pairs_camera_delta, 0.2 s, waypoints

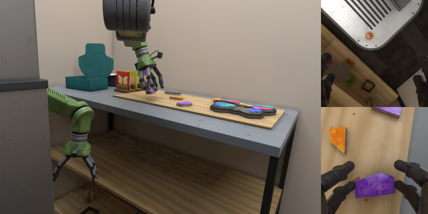R -25 -86 979, 34 94 4, -41 19 -89, 60, tips 18 -38 147, 18 38 147, -18 40 147, -18 -40 147. L -332 274 854, -13 99 10, -97 -11 -19, 126, tips 18 74 147, 18 -74 147, -18 -74 147, -18 74 147. Base. Camera 1058, 5 -97 -22

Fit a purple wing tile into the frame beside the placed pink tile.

R: position x=+21 y=-10 z=-12 rotation rx=-1.0 ry=+13.0 rz=+3.4 thumb thumb_x=+0 thumb_y=+0 thumb_z=+0 index index_x=+0 index_y=+0 index_z=-1 middle middle_x=+0 middle_y=-9 middle_z=-1 ring ring_x=+0 ring_y=+8 ring_z=-1 | L: position x=+0 y=+0 z=+0 rotation rx=+0.0 ry=+0.0 rz=+0.1 thumb thumb_x=+0 thumb_y=+0 thumb_z=+0 index index_x=+0 index_y=+0 index_z=+0 middle middle_x=+0 middle_y=+0 middle_z=+0 ring ring_x=+0 ring_y=+0 ring_z=+0 | base forward=+0 left=+0 turn_left=+0.0
